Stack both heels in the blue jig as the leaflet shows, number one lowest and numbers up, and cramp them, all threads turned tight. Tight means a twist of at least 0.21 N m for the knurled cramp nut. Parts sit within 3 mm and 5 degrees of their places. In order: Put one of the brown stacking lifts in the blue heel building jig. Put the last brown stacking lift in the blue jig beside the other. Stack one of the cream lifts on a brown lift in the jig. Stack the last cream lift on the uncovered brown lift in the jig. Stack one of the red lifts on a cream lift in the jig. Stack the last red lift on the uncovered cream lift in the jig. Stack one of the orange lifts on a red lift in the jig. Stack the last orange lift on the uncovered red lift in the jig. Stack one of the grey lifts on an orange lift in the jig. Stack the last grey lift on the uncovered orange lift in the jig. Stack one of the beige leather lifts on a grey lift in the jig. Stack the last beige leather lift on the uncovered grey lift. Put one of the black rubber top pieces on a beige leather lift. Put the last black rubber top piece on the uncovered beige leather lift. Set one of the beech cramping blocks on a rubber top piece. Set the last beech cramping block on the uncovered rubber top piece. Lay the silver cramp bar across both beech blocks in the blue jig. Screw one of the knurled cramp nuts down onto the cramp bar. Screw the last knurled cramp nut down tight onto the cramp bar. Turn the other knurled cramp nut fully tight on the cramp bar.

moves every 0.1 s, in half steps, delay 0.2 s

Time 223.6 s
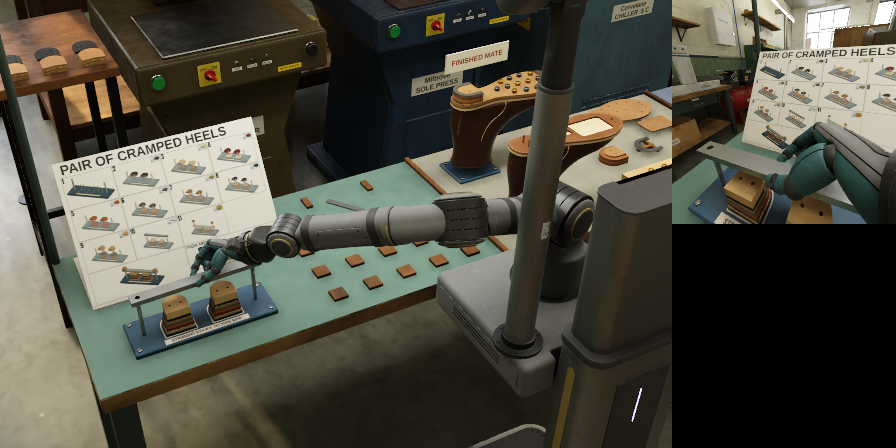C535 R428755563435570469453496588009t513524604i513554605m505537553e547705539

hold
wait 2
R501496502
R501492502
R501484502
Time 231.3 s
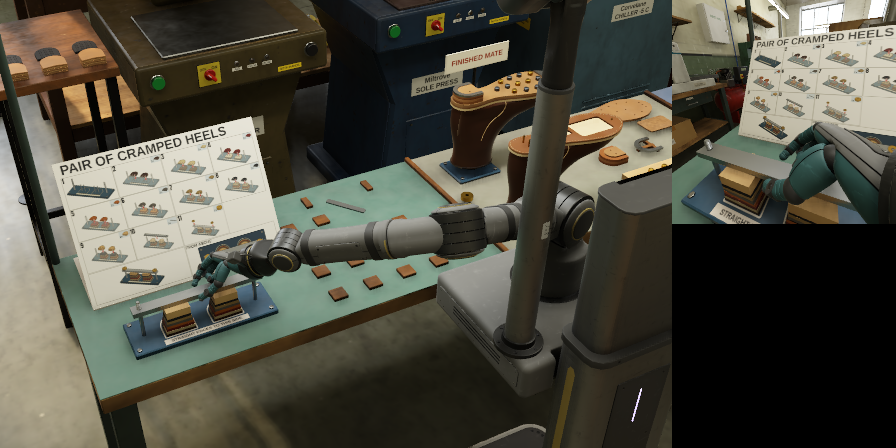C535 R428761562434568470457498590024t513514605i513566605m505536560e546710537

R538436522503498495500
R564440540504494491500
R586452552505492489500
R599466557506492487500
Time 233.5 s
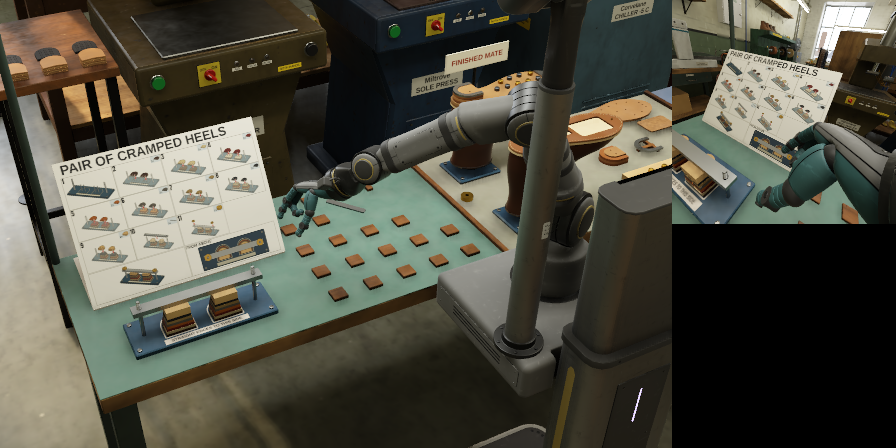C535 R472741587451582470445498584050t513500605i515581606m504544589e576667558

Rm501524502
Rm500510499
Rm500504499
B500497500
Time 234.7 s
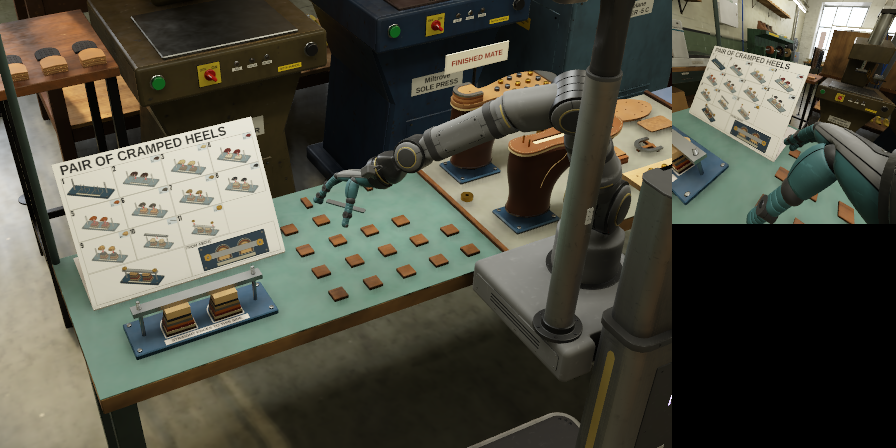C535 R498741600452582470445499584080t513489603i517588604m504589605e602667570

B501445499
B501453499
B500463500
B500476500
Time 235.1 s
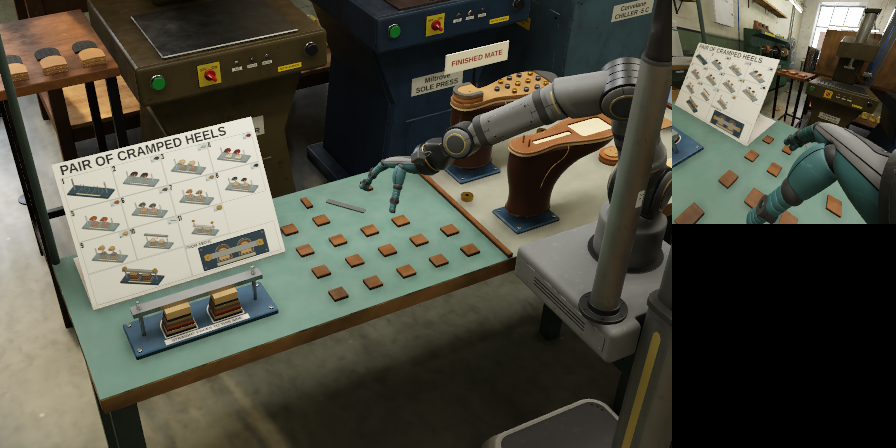C535 R520741611451582470446499584080t513489603i517588604m504589605e624667581

B500489500
hold
hold
hold
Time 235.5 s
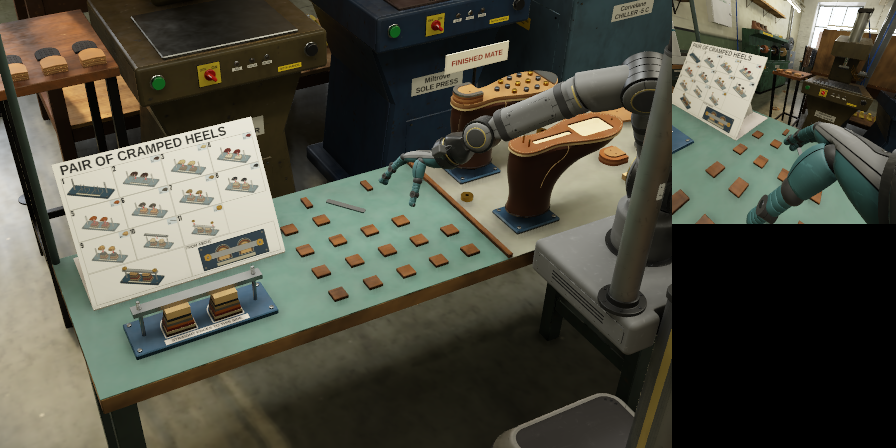C535 R526741613451582470446498584080t513489603i517588604m504589605e630667584

hold
R512484509t500502501i500498501m500497500
R525468515501498498500t500508501i500492501m500492500
R543444526t500512501i500488501m500487500
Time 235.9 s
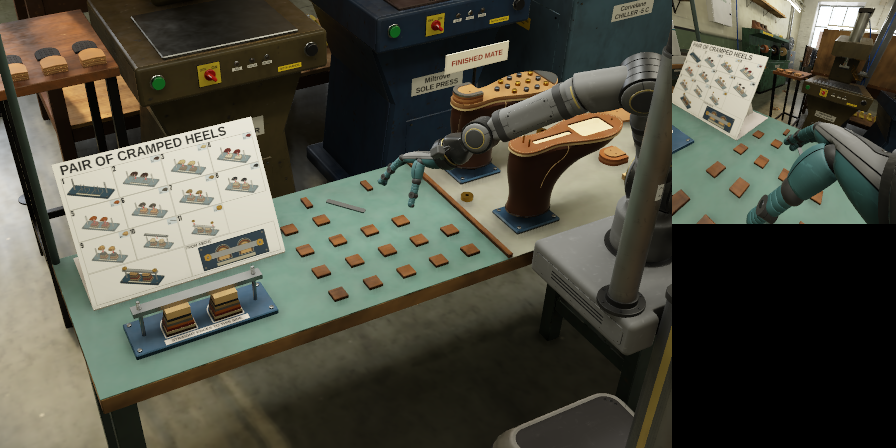C535 R526740614451582470446498584080t513489603i517588605m504589605e630666584

R557428534503498497500t500512501i501488500m500488500
R566420540502498494500i501490499m500488500e572486494
R571420546504496493500t500506499i500491499m500493500e567494482
R574422555503494495500t500503498i500495500m500495500e558498478
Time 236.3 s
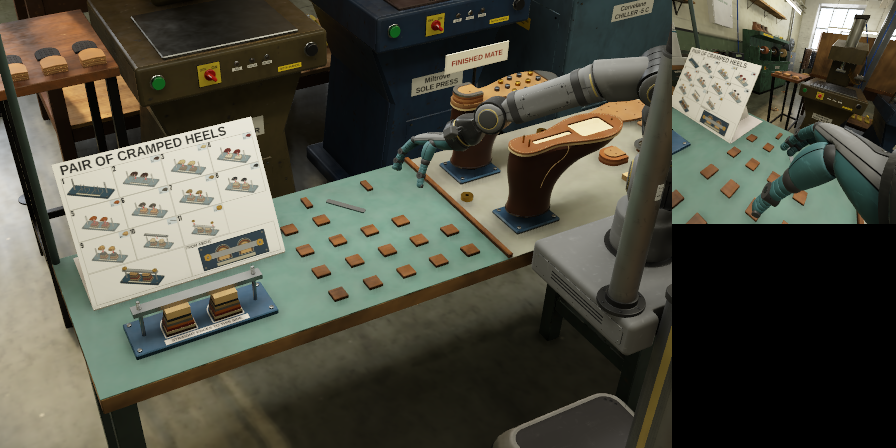C535 R535729619453583471445498583058t513503606i518574605m504575605e641663584

R582428565504494493500t500507499i500497500m500496500
R589444579504492491500t500504500i500495500
R590460590507492489500t500501500i500499500m500499500
R590480598507490487500t500501500i500499500
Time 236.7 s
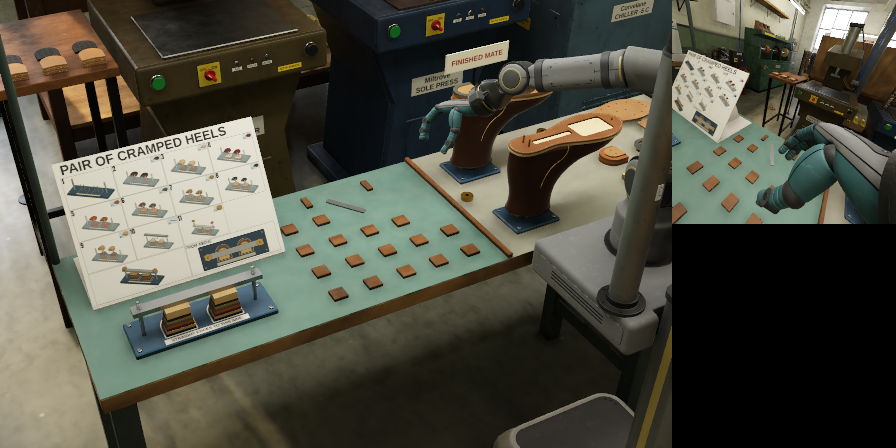C535 R549716629458586471442499581047t513508604i518568605m504569605e650663581

R589492602509490488500t501513499i500494500m500496500
R589500602509490488500t500503500i500501500m500499500
R588502604509490488500
R588504604509490488500
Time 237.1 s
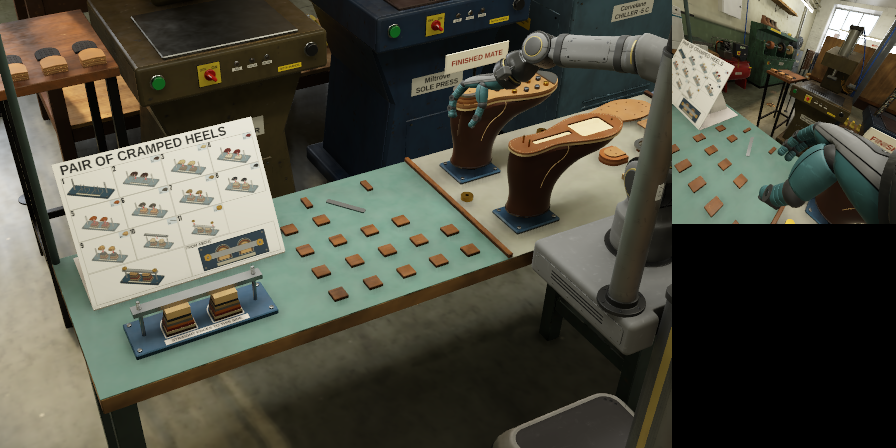C535 R565714647466590474437499577037t513515604i518563605m504566605e652662584

R586504603509490488500
R587504602509490488500
R587504602509492488500t500499500
R586506603511492489500
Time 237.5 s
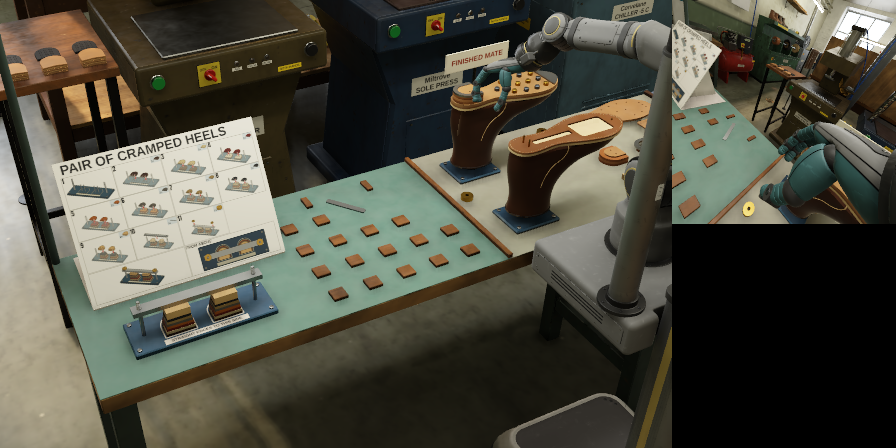C535 R580715665474594477432499573043t513512604i518567605m504567605e651661592

R586506603511492489500
R587506602511490489500
R587504602511490489500
R587504602511490489500
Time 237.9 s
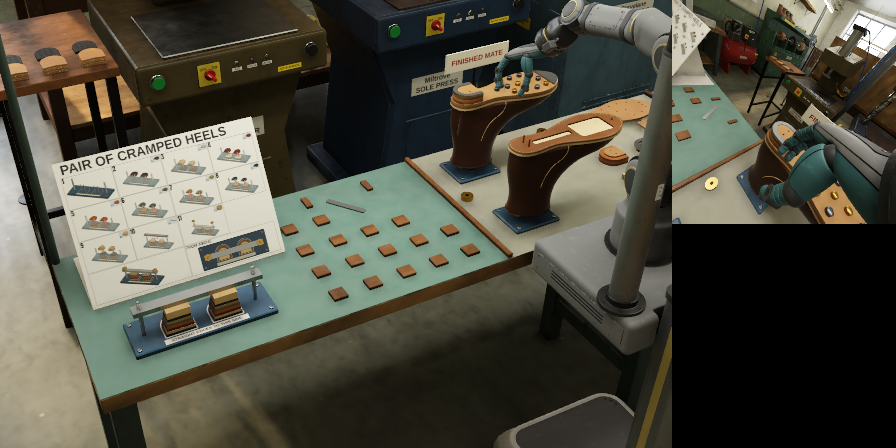C535 R596716683482597482428499569043t513511604i518567605m504567605e650661603

R587504602511492489500
R587506602511492490500
R585506601513490491500
R585506601513490491500
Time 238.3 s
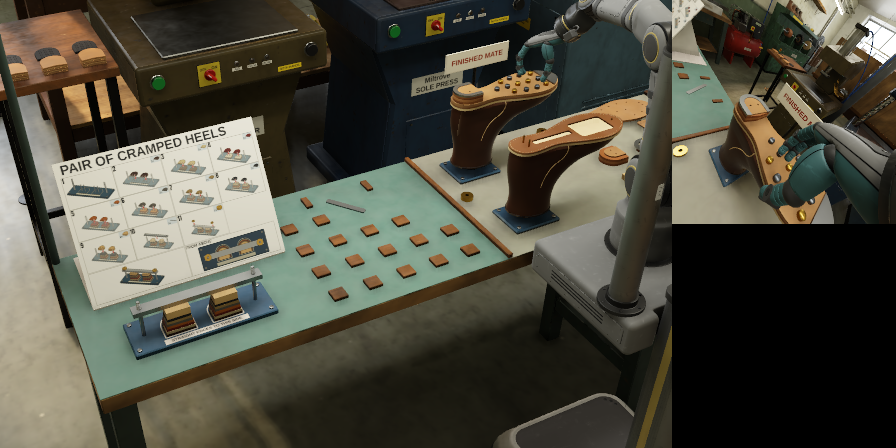C535 R612717702489599487424500565043t513511604i518567605m504567605e650663616

R587506600513490491500
R584514599513492491500
R579526599513492491500
R563552591511492490500
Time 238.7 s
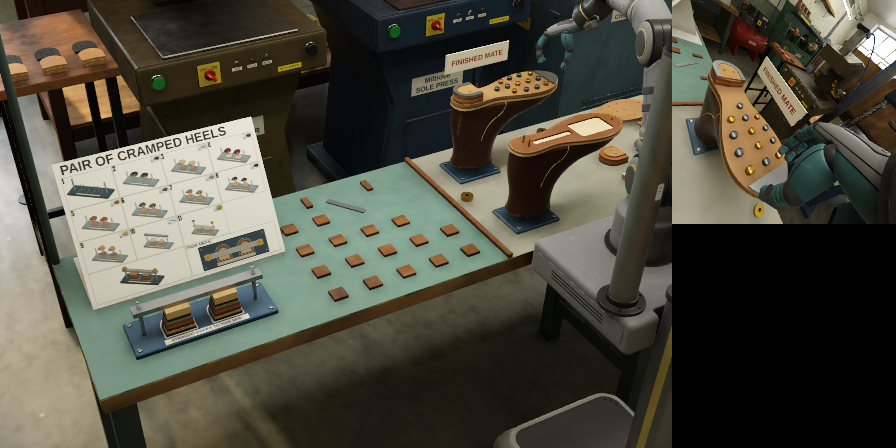C535 R627718720495600494420500560043t513511604i518567605m504567605e652669631

R544582578508494494500
R518608557507496496500
R498622539
R483628525502498499500
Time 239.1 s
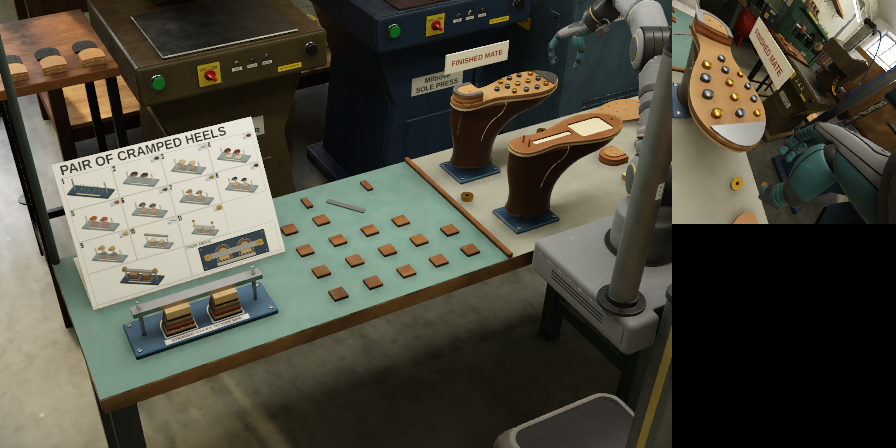C535 R637731734500600499417500556044t513511604i518567605m504567605e655680645

R476630519
R477626517
R479622515
R482604514
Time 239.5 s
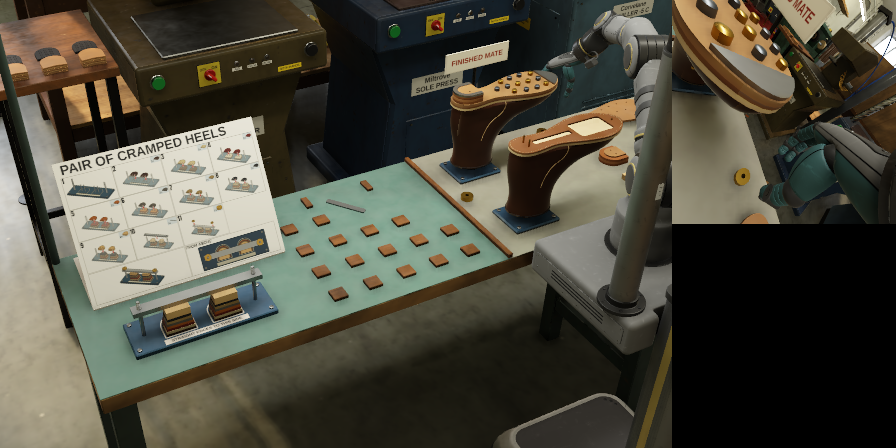C535 R633754739500600499417501555044t513511604i518567605m504567605e655687651

R487582511
R492554506
R497532503
hold
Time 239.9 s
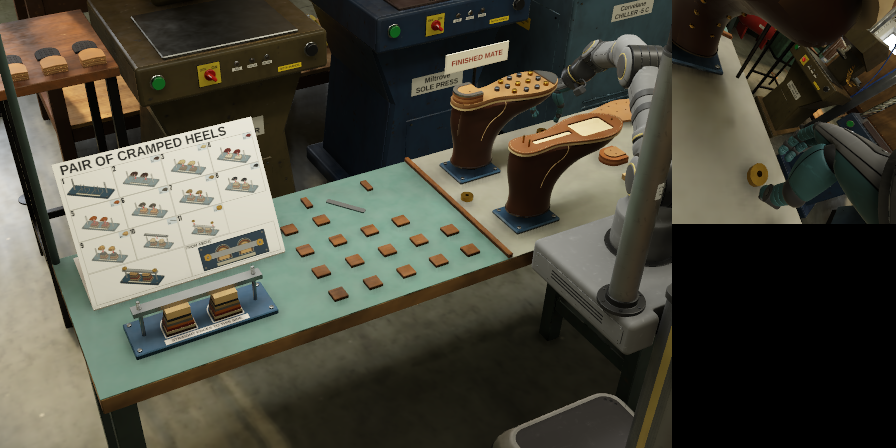C535 R631770741500600500417500555044t513511604i518567605m504567605e655694656

R500504500
hold
hold
hold
hold
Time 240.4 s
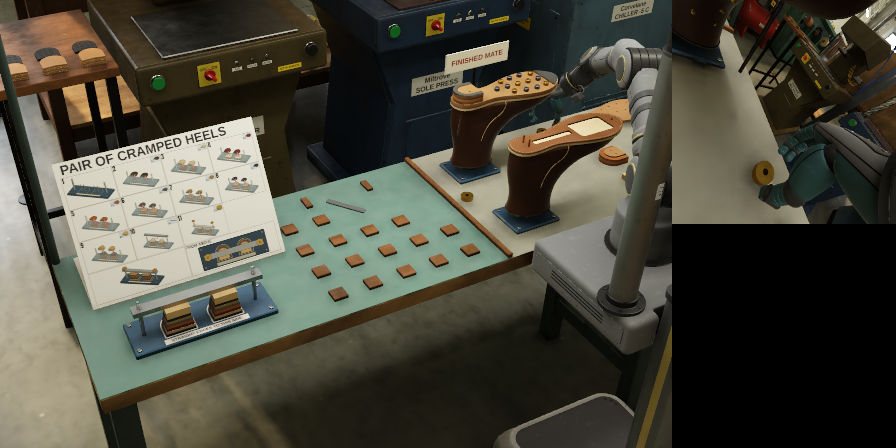C535 R631772741500600500417500555044t513511604i518567605m504567605e655695657

hold
R499500498
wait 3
R499516498500498500500t500501500i500499500m500499500
R499530498t500503500i500498500
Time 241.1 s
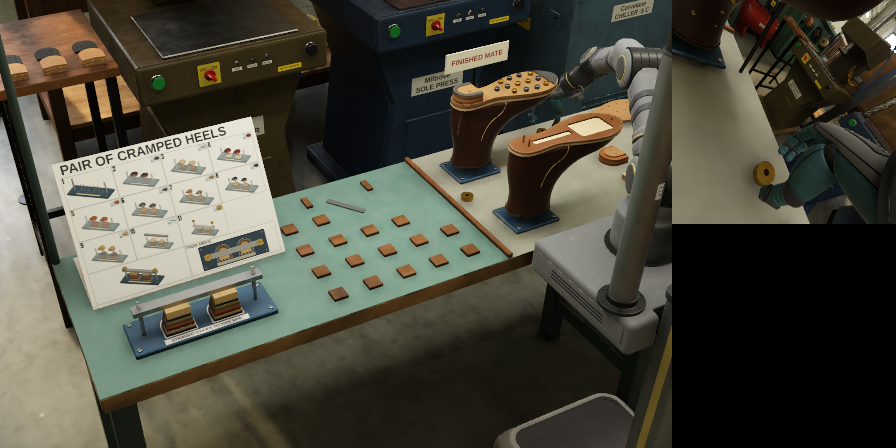C535 R630772740500600500417500555044t513511604i518567605m504567605e655695656

R499538498t501510499i500494500m500497500
R500532500t500503500i500498500m500499500
R500520500t500499500i500501500
Ri500502500
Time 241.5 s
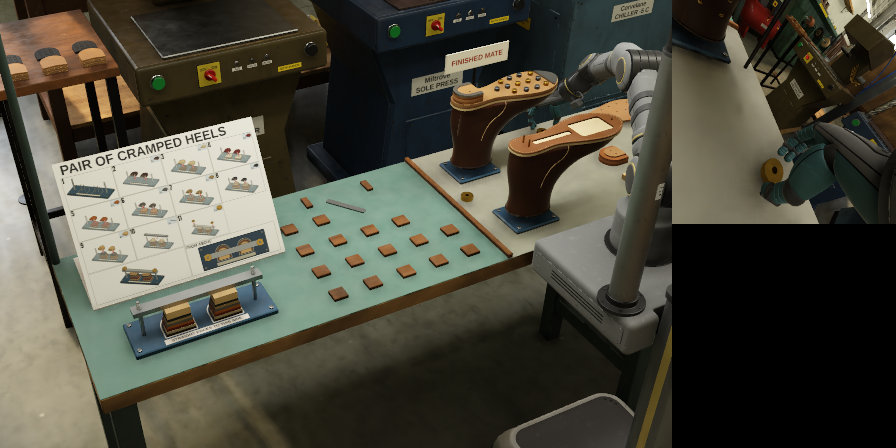C535 R630778740500600500416500555035t513517604i518564605m504565605e655697658

hold
hold
R500502500t500503500i500497500m500497500
Rt500505500i500492500m500492500
Rt500505500i500490500m500490500
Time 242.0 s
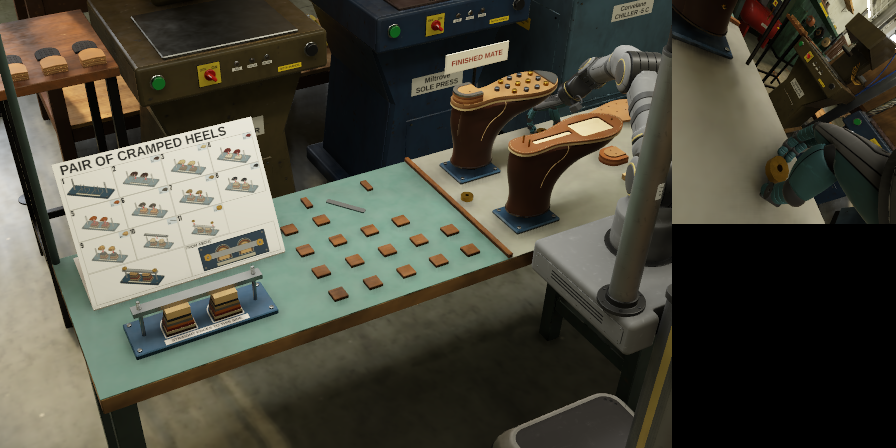C535 R630779740500600500416500555039t513514604i518565605m504565605e655698658

Rt500505500i500496500m500495500
Rt500504500i500496500m500496500
R502498501t500504500
R500490500t500504499i500497499
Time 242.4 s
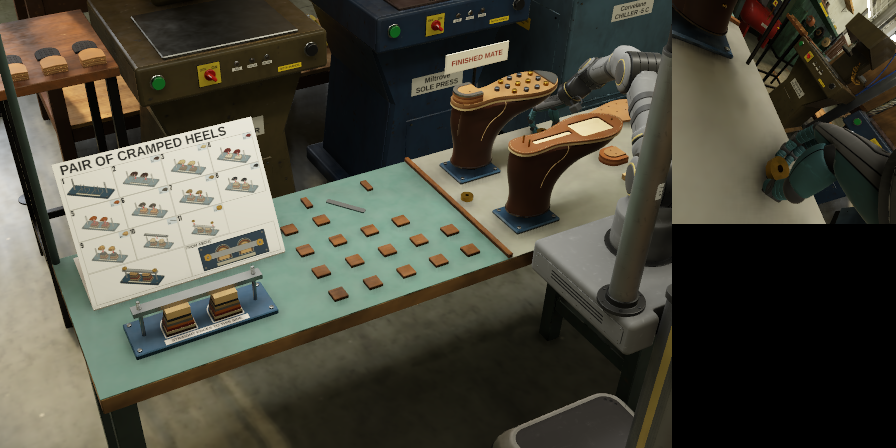C535 R630779740500600500416500555025t513519605i518557605m504557605e655698658

R500476500t501510497i500493498m500497498
R501452498t501515496i499490497m500495498
R503428497
R503400495499498502500t501515496i499489497m500495498
R504382493
